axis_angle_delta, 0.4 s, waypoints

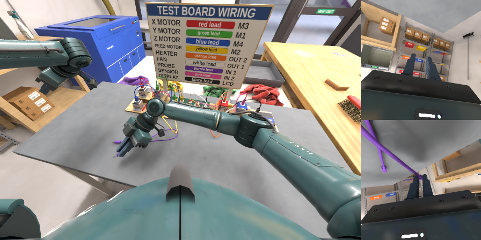R 333 213 59, -46 65 -60, -82 -57 1, 10. L 499 474 218, 2 83 -56, -100 2 0, 28. Base. Head 0 47. Camera 109 0 465, 68 0 -73, 0 -100 0

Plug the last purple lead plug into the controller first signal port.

right position: -0.5 -11.6 2.0; rotation: 0.06 0.82 0.57 0.4; gripper: 0.0
left position: -5.0 -12.6 -7.5; rotation: -0.56 0.59 0.58 0.6; gripper: 5.5
base: 0.0 0.0 0.0
head: 0.1 0.0
